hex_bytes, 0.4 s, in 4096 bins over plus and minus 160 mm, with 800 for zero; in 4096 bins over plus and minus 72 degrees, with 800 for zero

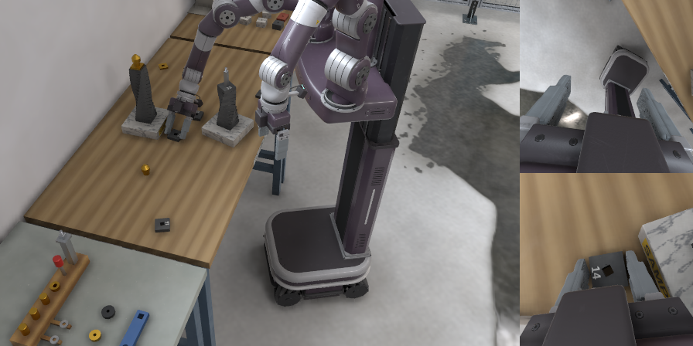R -287 1205 1409, -28 74 -61, -91 -1 41, 53. L 49 902 1021, -1 100 0, -43 0 90, 94. Base. Camera 1224, 1 71 71, 100 -2 0

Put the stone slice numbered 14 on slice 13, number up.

8577FE7A080080080099D800800800800800800000800800800
